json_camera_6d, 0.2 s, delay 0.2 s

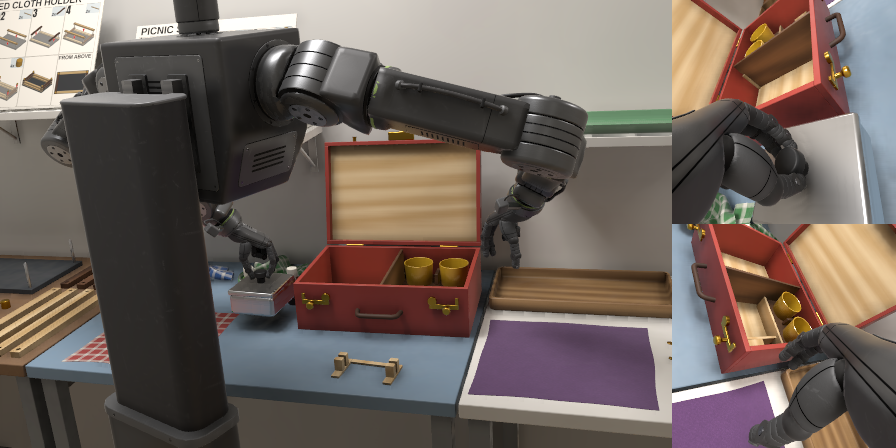R 307 60 1374, 8 95 29, -41 -24 88, 66, tips 13 0 104, 20 79 105, 5 78 106, -8 34 55, -18 33 50. L -164 106 1602, 8 95 29, -97 14 -17, 20, tips 13 -23 104, 21 -56 105, 5 -55 105, -9 -35 48, -18 -35 43. Base. Camera 1468, -8 -95 -29
{"right": {"position": [0.307, 0.060, 1.374], "rotation": [-0.910, 0.190, -0.368, -0.406, -0.235, 0.883], "gripper": 0.066, "thumb": [0.013, 0.000, 0.104], "index": [0.020, 0.079, 0.105], "middle": [0.005, 0.078, 0.106], "ring": [-0.008, 0.034, 0.055], "little": [-0.018, 0.033, 0.050]}, "left": {"position": [-0.164, 0.106, 1.602], "rotation": [0.207, 0.271, -0.940, -0.975, 0.140, -0.174], "gripper": 0.020, "thumb": [0.013, -0.023, 0.104], "index": [0.021, -0.056, 0.105], "middle": [0.005, -0.055, 0.105], "ring": [-0.009, -0.035, 0.048], "little": [-0.018, -0.035, 0.043]}, "base": [0.000, 0.000, 0.000]}

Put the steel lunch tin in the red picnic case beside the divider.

{"right": {"position": [0.306, 0.060, 1.374], "rotation": [-0.910, 0.190, -0.368, -0.406, -0.236, 0.883], "gripper": 0.066, "thumb": [0.012, 0.000, 0.104], "index": [0.020, 0.079, 0.105], "middle": [0.005, 0.079, 0.106], "ring": [-0.009, 0.034, 0.055], "little": [-0.018, 0.033, 0.050]}, "left": {"position": [-0.165, 0.096, 1.599], "rotation": [0.206, 0.271, -0.940, -0.975, 0.140, -0.173], "gripper": 0.005, "thumb": [0.016, -0.051, 0.093], "index": [0.018, -0.040, 0.100], "middle": [0.004, -0.042, 0.100], "ring": [-0.009, -0.035, 0.047], "little": [-0.018, -0.035, 0.043]}, "base": [0.000, 0.000, 0.000]}
